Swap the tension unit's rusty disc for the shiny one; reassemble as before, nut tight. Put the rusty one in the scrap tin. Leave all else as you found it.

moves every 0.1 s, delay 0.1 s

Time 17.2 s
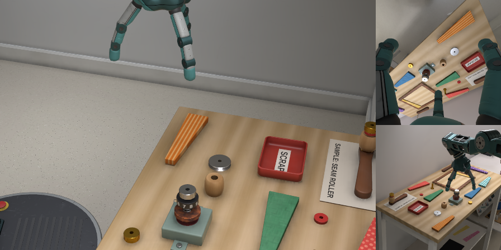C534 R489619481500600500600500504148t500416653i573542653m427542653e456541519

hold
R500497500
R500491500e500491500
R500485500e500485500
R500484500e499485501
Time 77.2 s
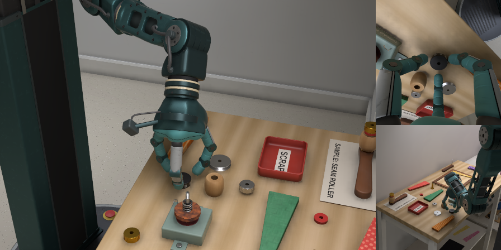C534 R496669463501600499516500599044t500470652i526515652m474515653e457610532

R500455495
R501458486500501501500
R502468475501503501500
R504481464501504500500
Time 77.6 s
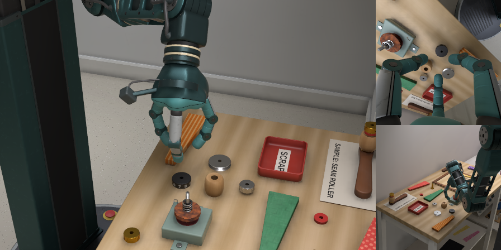C534 R497652460500600499517501599044t500470652i526515652m474515653e459609530

R505492457500504500500
R504498453500504500500
R504499458500504500500
R503501469500504500500
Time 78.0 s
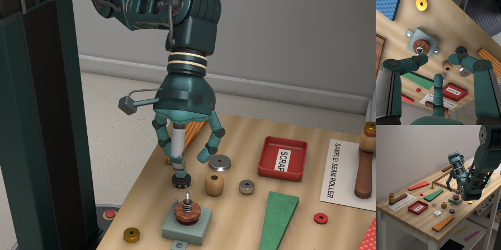C534 R498649442500600500522500597044t500470652i526515652m474515653e466604516

R502504479
R501509486499501500500
R501514492499501500500
R501520496
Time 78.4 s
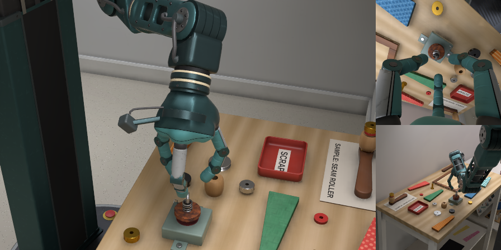C534 R499652434500600500525500597044t500470652i526515652m474515653e470600508

R500524499
R500526500
R500521501
R500511500
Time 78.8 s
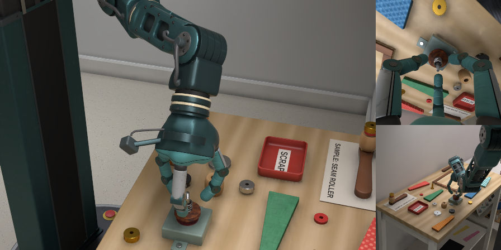C534 R499661433500600500526500597044t500470652i526515652m474515653e470599507

hold
hold
hold
Rt500505500i496498500m505497500
hold
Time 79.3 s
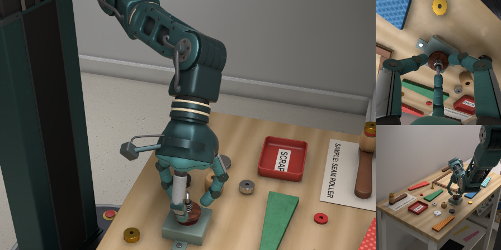C534 R499663433500600500526500597043t500470652i526515652m474515653e470599507

Rt500505500m505497500
Rt500505500i496498500m505497500
Rt500505500i496498500m505497500
Rt500505500m505497500
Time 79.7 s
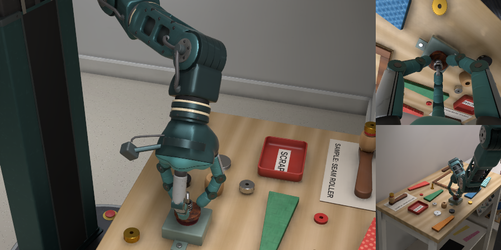C534 R499663433500600500526500597030t500477652i521512652m481511653e470599507

Rt500505500i496498500m505497500
Rt500505500i496498500m505497499
Rt500505500i496498500m505497499
Rt500505500i496498500m505497500
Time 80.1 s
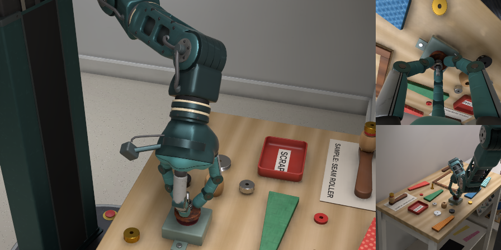C534 R499663433500600500526500597018t500483652i517510652m487508652e470599507

Rt500503500i496498500m502499500
Rt500499500i496498500m499500500
Ri496498500
Rt500504498i497499498m506497497
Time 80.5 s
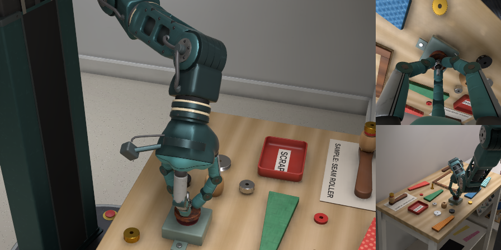C534 R499663433500600500526500597015t500484653i514508653m487507653e470599507

Rt500509497i494496496m510494495
Rt500508497m509495496
R500495500t500507497i493496496m509495496
R500483501m509495496
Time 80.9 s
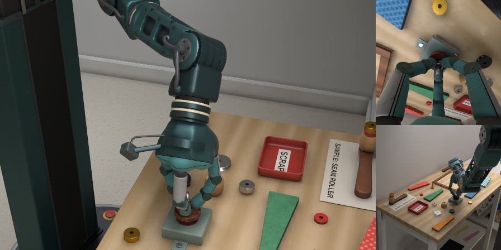C534 R499663433500600500526500597012t500486653i513507652m488507653e470599507

R500474501
R500471501
R499474502
R497479504
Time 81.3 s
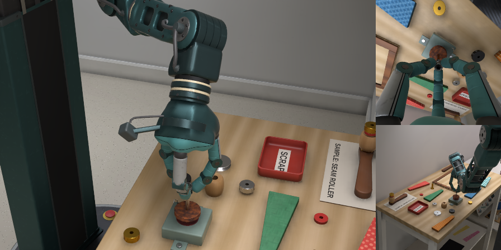C534 R499653434500600500526500597012t500486653i513507652m488507653e470600507

R494486508500499500500
R490492511
R486497517500499500500m510495495
R481501524500498500500
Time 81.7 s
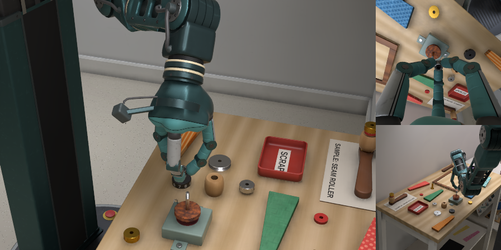C534 R496647437500600499525501597012t500486653i513507652m488507653e468601510

R478508529
R479519527501498500500i494497497m510496495
R484531520m510496495
R491541510m510496495
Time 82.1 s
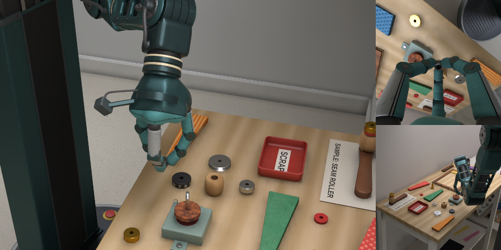C534 R488652448501600500522500597012t500486653i513507652m488507653e461607520

R497542503m510496495
R500535500t500507497i493496497m511496495
R500524500t500508496i492496496m512495494
R500511500499499500500t500507497i493496497m511496495
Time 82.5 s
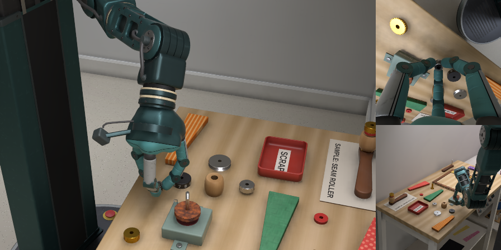C534 R487668449500600501522499597012t500486653i513507652m489507653e458608524

Ri493497497m510497495
Rm510497495
Rm510497495
R501504500m510497495
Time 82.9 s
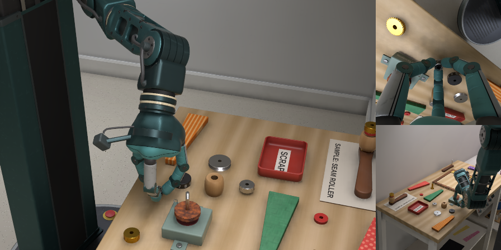C534 R486669449500600500521500598012t500486653i513507652m489507653e458608525

R501511500m510497495
R500514500m510497495
Rm510497495
R500502500500501500500m510497495
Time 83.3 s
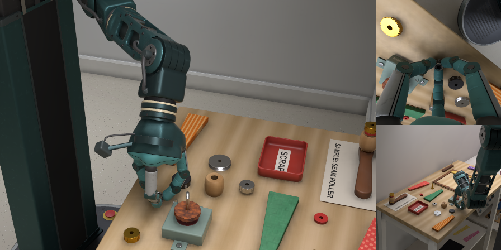C534 R487674449500600500521500598012t500486653i513507652m489507653e458608524

Ri493496496m510497495
R500500500m510497495
Rt500504498i496498498m506499497
Rt500501500i499500500m501500500
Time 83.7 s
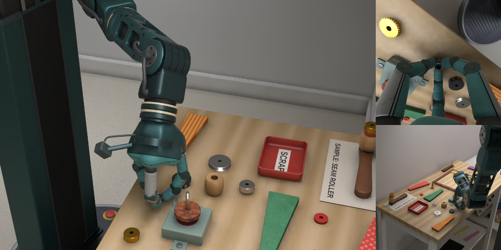C534 R487674449500600500522500597012t500486653i513507652m488507653e459608524

Rt500499500i501501500m499500500
Rt500498500i502501500m499501500
Rt500498500i502501500m499501500
Rt500497500i502501500m498501500
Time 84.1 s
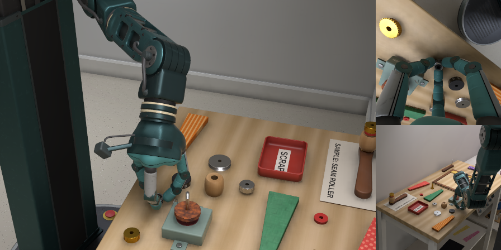C534 R487674449500600500522500597016t500484653i515508652m487508653e459608524

Rt500493499i507504500m493504499
Rt500488499i511507500m488507499
Rt500484500i515509501m485509500
Rt500487500m487507500
